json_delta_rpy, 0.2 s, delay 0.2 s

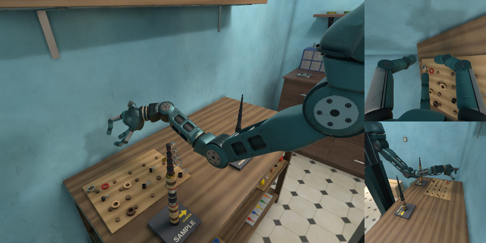R 750 69 175, 56 47 -68, -58 -36 -73, 45, tips 0 -31 152, 27 16 152, -27 15 152. Base. Camera 110 446 625, 53 -69 -49, -80 -60 -3

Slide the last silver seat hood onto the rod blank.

{"arm": {"position": {"x": 0.2, "y": 0.0, "z": -17.4}}}
